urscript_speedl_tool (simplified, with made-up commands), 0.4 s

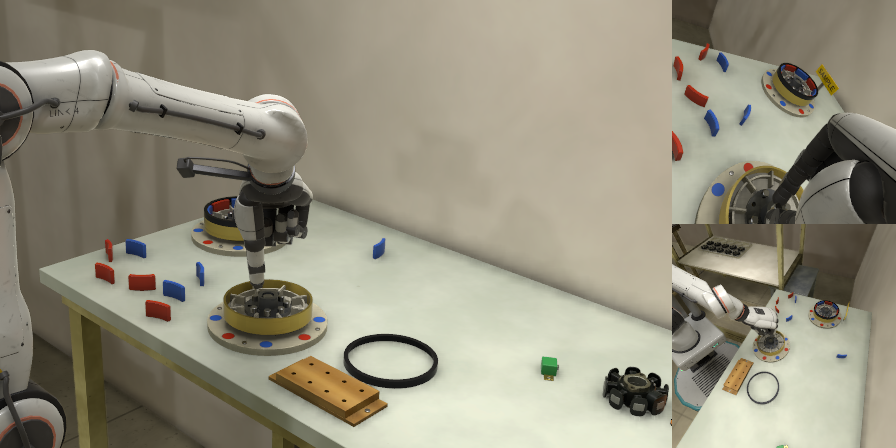R -97 592 1267, 0 100 -1, -4 1 100, 0, tips 21 54 176, 23 80 178, 9 64 89, -15 61 79, -31 60 72. Base. Camera 1544, 1 37 93, 100 -4 0

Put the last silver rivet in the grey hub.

speedl(in_tool([0.022, 0.031, 0.066, 0.00, 0.00, 0.00]), a=5)
rq_move(255)
set_thumb([0.000, 0.000, 0.000])
set_index([0.000, 0.000, 0.000])
set_middle([0.000, 0.000, 0.000])
set_ring([0.000, 0.000, 0.000])
set_little([0.000, 0.000, 0.000])
set_base([0.000, 0.000, 0.000])
